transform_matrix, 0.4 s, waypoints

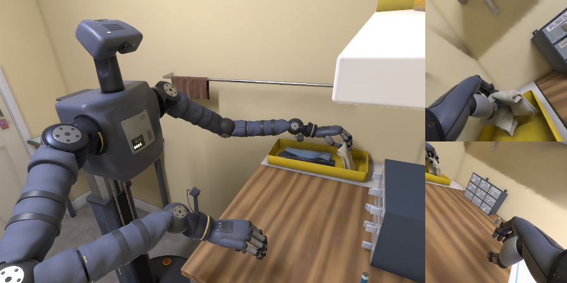R 536 -133 218, 37 25 -90, 88 22 42, 32, tips 15 24 124, 21 70 125, 4 70 126, -13 70 122, -28 72 109. L 766 467 239, 68 1 -74, -74 -2 -68, 0, tips 16 -44 122, 22 -57 126, 4 -55 125, -12 -50 122, -27 -52 109. Base. Camera 676 -590 768, -40 81 -44, 91 41 -8
right matrix: -0.301 0.880 0.366 0.536 0.943 0.219 0.249 -0.133 0.139 0.421 -0.896 0.218; gripper: 0.032; thumb: 0.015 0.024 0.124; index: 0.021 0.070 0.125; middle: 0.004 0.070 0.126; ring: -0.013 0.070 0.122; little: -0.028 0.072 0.109
left matrix: 0.024 -0.735 0.677 0.766 -1.000 -0.020 0.013 0.467 0.004 -0.677 -0.736 0.239; gripper: 0.000; thumb: 0.016 -0.044 0.122; index: 0.022 -0.057 0.126; middle: 0.004 -0.055 0.125; ring: -0.012 -0.050 0.122; little: -0.027 -0.052 0.109
base: 0.000 0.000 0.000

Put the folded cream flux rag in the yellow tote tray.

right matrix: -0.301 0.880 0.367 0.536 0.943 0.219 0.250 -0.133 0.139 0.421 -0.896 0.218; ring: -0.013 0.069 0.122; little: -0.028 0.073 0.109
left matrix: 0.026 -0.802 0.597 0.735 -1.000 -0.024 0.011 0.474 0.005 -0.597 -0.802 0.220; thumb: 0.019 -0.065 0.112; index: 0.020 -0.040 0.119; middle: 0.005 -0.049 0.122; ring: -0.012 -0.051 0.122
